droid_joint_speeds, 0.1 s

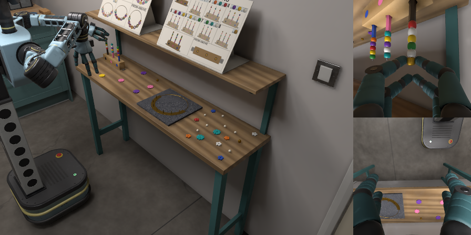R joints 64 111 -28 136 125 -108 -54, 251 -350 1071, 0 0 -100, 0 100 0, 112, tips 19 -66 131, 19 66 131, -19 66 131, -19 -66 131. L joints 81 57 -86 98 -107 26 104, 650 164 974, 72 -50 -47, 57 82 -1, 11, tips 18 11 131, 19 -16 131, -19 -6 129, -19 8 129. Torso joints 633. Base. Camera -286 -1594 1706, 54 61 -58, 75 -66 1

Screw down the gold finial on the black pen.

[-0.01, -0.01, 0.00, 0.00, -0.01, 0.00, 0.00, 0.00, 0.000, 0.000, 0.000, 0.000, 0.000, 0.000, 0.000, 0.000, 0.000, 0.000, 0.000, 0.000, 0.00, -0.01, 0.00, -0.01, 0.01, 0.00, -0.01, 0.81, -0.001, 0.043, 0.001, 0.000, -0.038, 0.001, 0.000, -0.047, 0.006, 0.000, 0.042, 0.006, 0.000, 0.000, 0.000, 0.00]
